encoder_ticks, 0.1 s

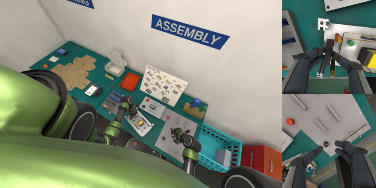R joints 3 -36 120 33 -59 122, 283 -180 149, 1 0 -100, -73 -69 -1, 30, tips 0 -24 145, 12 23 146, -12 23 147. L joints 7 -11 89 28 -96 57, 357 214 57, 5 10 -99, -41 -90 -12, 9, tips 0 12 144, 12 -14 146, -12 -14 146. Torso joints 810. Base. Camera 92 24 1015, 45 18 -87, 36 -93 0
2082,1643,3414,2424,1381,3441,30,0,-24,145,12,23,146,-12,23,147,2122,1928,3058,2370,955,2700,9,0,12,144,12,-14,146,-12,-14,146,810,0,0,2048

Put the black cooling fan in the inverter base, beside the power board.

2083,1643,3414,2424,1381,3441,31,0,-25,145,12,23,146,-12,23,147,2122,1933,3038,2369,968,2693,0,0,-7,135,12,2,139,-12,2,139,810,0,0,2048
